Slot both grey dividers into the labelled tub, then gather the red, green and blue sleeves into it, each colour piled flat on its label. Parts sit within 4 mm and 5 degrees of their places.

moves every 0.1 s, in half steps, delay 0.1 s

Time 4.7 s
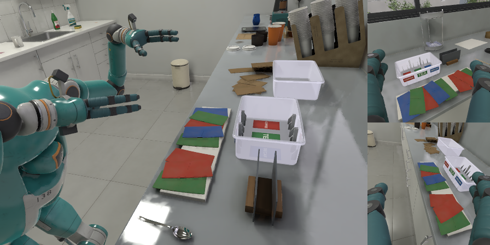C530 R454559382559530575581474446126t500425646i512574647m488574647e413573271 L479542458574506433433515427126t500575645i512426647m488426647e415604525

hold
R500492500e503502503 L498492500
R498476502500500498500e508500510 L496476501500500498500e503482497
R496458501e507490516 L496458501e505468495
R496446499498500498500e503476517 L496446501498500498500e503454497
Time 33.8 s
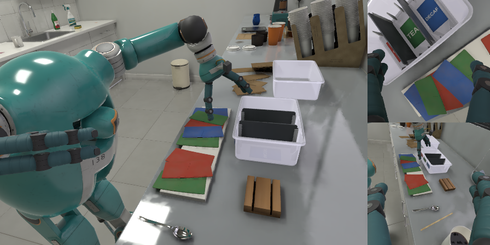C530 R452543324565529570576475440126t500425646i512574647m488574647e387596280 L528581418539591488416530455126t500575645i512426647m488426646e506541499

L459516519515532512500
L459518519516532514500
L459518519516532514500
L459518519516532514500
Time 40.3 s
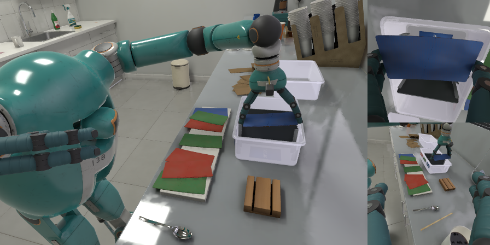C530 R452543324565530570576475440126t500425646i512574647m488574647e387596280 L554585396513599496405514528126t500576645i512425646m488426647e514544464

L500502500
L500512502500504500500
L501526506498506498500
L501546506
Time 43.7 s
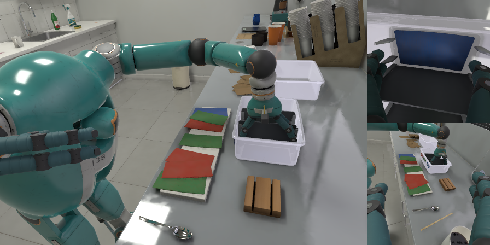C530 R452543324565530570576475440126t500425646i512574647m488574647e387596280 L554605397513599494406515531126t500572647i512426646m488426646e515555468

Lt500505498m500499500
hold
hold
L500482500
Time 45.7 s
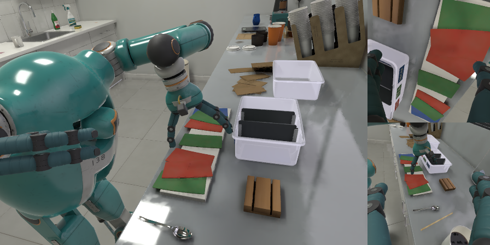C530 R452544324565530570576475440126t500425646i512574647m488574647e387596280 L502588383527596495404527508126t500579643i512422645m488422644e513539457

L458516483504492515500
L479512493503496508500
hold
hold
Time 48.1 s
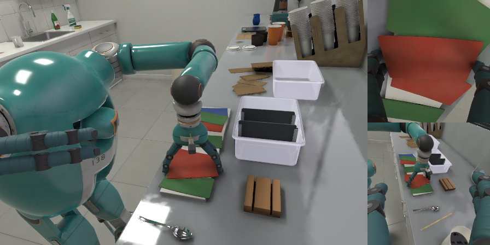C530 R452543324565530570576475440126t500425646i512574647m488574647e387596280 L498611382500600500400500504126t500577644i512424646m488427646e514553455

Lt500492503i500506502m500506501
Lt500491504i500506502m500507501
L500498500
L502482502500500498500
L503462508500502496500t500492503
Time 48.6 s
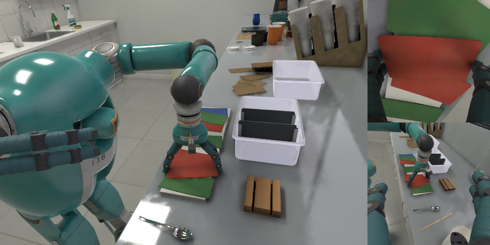C530 R452543324565530570576475440126t500425646i512574647m488574647e387596280 L498611382500600500400500504126t500575645i512426646m488428646e514553455

L507440529497504488500
L514426552494508479500
L522420563493510475500
L532424566495510477500
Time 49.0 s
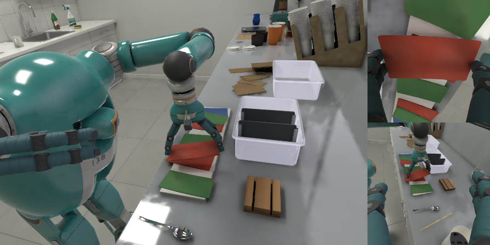C530 R452543324565529570576475440126t500425646i512574647m488574647e387596280 L501597390512599496401512508126t500575645i512426646m488428646e514545462

L550438567495508477500
L566456567496506481500e481474588
L579468564498506484500e477482586
L585474563498506484500
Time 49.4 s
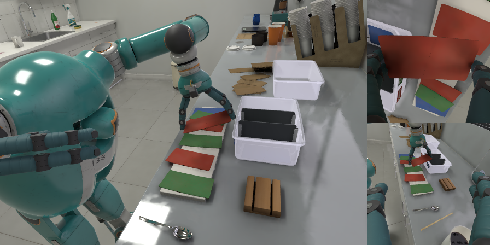C530 R452544324565530570576475440126t500425646i512574647m488574647e387596280 L513585404527596491405528513126t500575645i512426646m488428646e511537480

L587478561498506486500
L587482561497506488500
L589484559499506492500
L592492558502506498500
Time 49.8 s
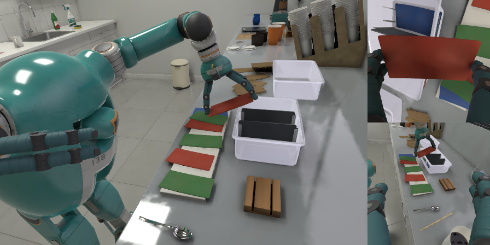C530 R452544324565529570576475440126t500425646i512574647m488574647e387596280 L530581416536593488409537516126t500575645i512426646m488428646e505537497

L594504554505506509500
L597512550508508517500
L595520546511508524500
L588522541511508526500t500493502i500506502m500507502
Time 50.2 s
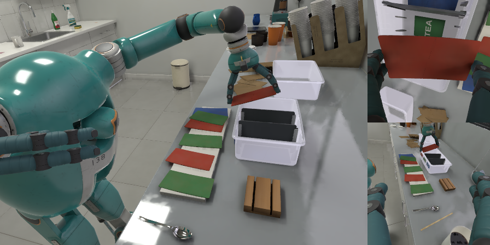C530 R452543324565530570576475440126t500425646i512574647m488574647e387596280 L551581428529595490408531522126t500575645i512426646m488428646e504539501

L571518531510506519500
L548512522506504513500
L523504511503502506500
L508500503
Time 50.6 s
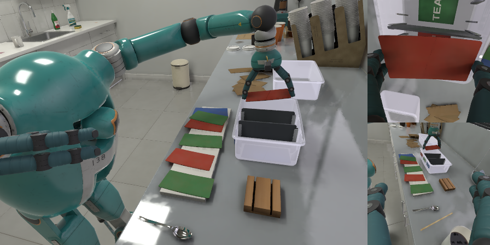C530 R452543324565530570576475440126t500425646i512574647m488574647e387596280 L566585435513599495405514528126t500576645i512427646m488429646e508541492

hold
L500500500500500498500
hold
L500502500
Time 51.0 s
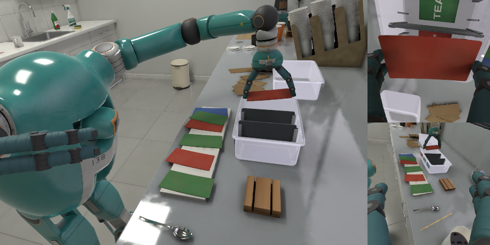C530 R452543324565530570576475440126t500425646i512574647m488574647e387596280 L567585435513599496405514528126t500576645i512427646m488429646e509541491

L504512500500502500500
L508526501498504502500
L506546501
L502560500
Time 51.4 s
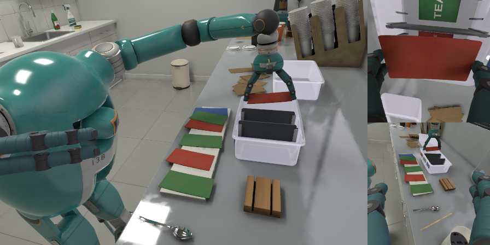C530 R452543324565530570576475440126t500425646i512574647m488574647e387596280 L568589435513599495406514530126t500576645i512427646m488429646e509543491

L500564500
L500558500
L500546500
L500532500t500495502i500504502m500505502
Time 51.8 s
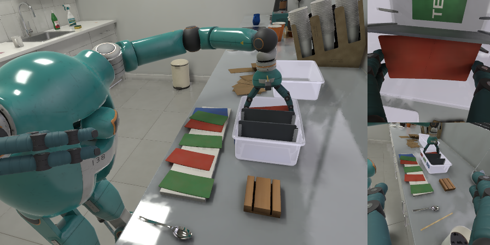C530 R452543324565530570576475440126t500425646i512574647m488574647e387596280 L568602435512599495406513530126t500576645i512427646m488429646e509548493

L500516500t500498501i500501501m500502501
Lt500501500i500499500m500499500
Lt500502499i500498499m500498500
Lt500503498i500497498m500497500
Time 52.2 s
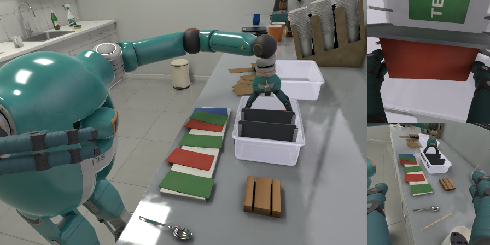C530 R452543324565530570576475440126t500425646i512574647m488574647e387596280 L568605435512599494406514530126t500577644i512426646m488428646e509550493

Lm500497500
Lt500501500m500496499
Li500499500
hold
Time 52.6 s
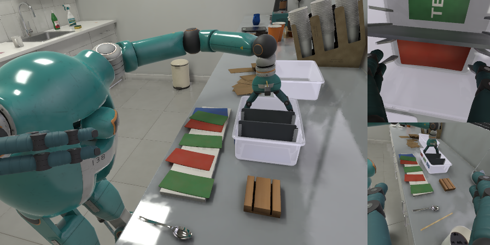C530 R452543324565530570576475440126t500425646i512574647m488574647e387596280 L568605435513599494406514530126t500579643i512424645m488424645e509550493

Li500499500
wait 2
Lt500497501i500502501m500502501
Lt500496501
L500490500t500497501e500488498
L500472500
L500444500
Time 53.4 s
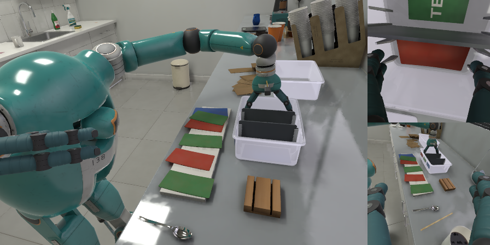C530 R452543324565530570576475440126t500425646i512574647m488574647e387596280 L568604435512599494406514530126t500575645i512425646m488425646e509549493

L500420498
L492406501500500498500
L477404507499502494500
L456430517498506486500t500504498i500497498m500497498
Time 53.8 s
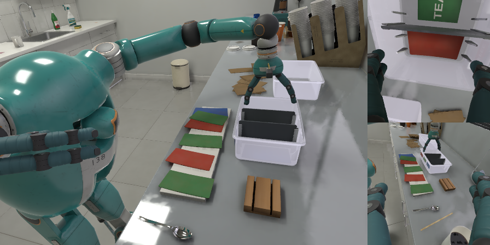C530 R452543324565530570576475440126t500425646i512574647m488574647e387596280 L567588435513599494406514530126t500575645i512425646m488425646e509542492

L431468524496508479500
L414496530497510475500
L403508532497512475500i500498499
L399514532496514481500
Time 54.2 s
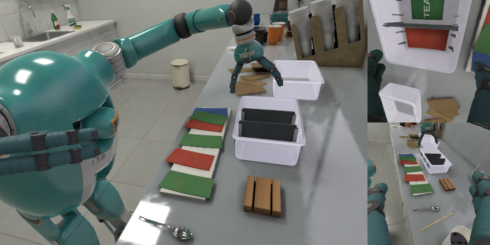C530 R452543324565529570576475440126t500425646i512574647m488574647e387596280 L554579440528596491411529535126t500579643i512423645m488423644e499538508

L397520532499514494500
L401528532501514506500
L410538529506514519500
L422540527509514527500
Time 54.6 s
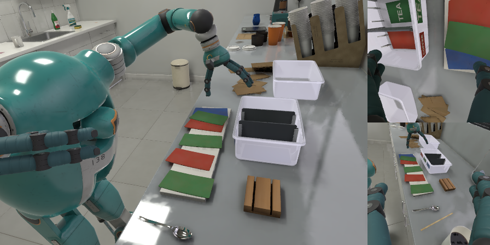C530 R452543324565529570576475440126t500425646i512574647m488574647e387596280 L532583447534593487417536543126t500579643i512422644m488422644e484535524

L441534519507510527500
L462522513504506521500
L479512507
L494502501501502504500
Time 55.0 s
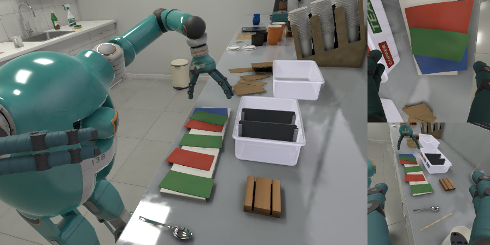C530 R452543324565530570576475440126t500425646i512574647m488574647e387596280 L519590452518598490416520551126t500579643i512422644m488422644e480534527

hold
L502500498500500500500
L502504500
L500520500
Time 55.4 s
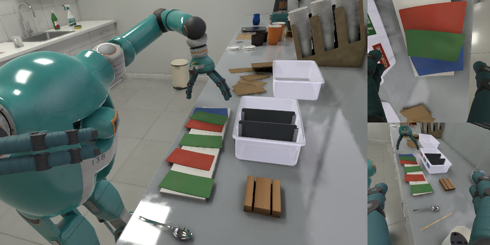C530 R452543324565530570576475440126t500425646i512574647m488574647e387596280 L517591452514599491416517552126t500579643i512422644m488422644e480534527

L498540500502498502500
L498564502503498504500e511510495
L498576500503498504500
L498562500
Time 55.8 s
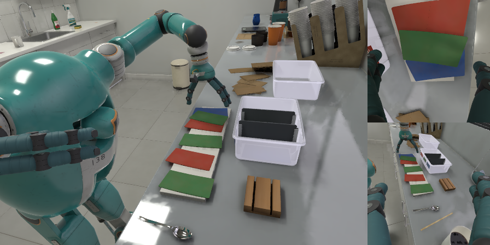C530 R452544324565530570576475440126t500425646i512574647m488574647e387596280 L517599452513599492415515551126t500579643i512422644m488422644e481536526

L500544500502500500500
L511522493
L520506488
L524500487500500502500
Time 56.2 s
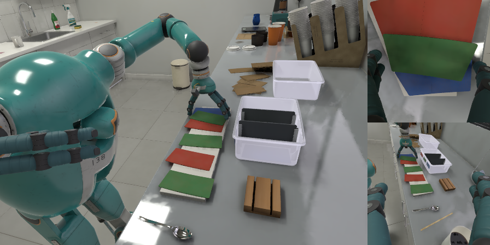C530 R452543324565530570576475440126t500425646i512574647m488574647e387596280 L518609452512599493415514551126t500579643i512422644m488422644e485540525

L522502487503500506500
L515510492508500515500
L506516497512500520500t500492502i500504502m500504502
L498510500508500513500m500509502
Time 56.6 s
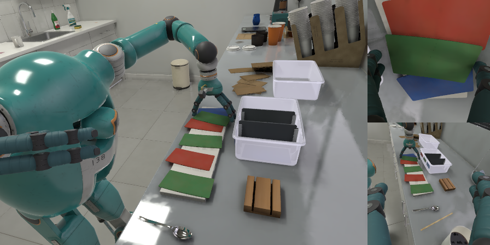C530 R452543324565530570576475440126t500425646i512574647m488574647e387596280 L522610449506600496414507551126t500579643i512422644m488422644e490542520

L496502501t500494502i500504502m500506502
Li500499500
Lt500493503i500502501m500505503
Lt500490504i500505502m500507503
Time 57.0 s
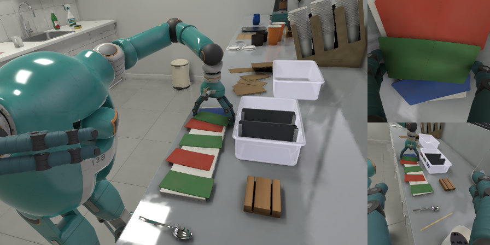C530 R452543324565530570576475440126t500425646i512574647m488574647e387596280 L521611449500600500414500551126t500575644i512424645m488426645e493544518

Lt500491503m500508503
Lm500509503
hold
hold
L500482500
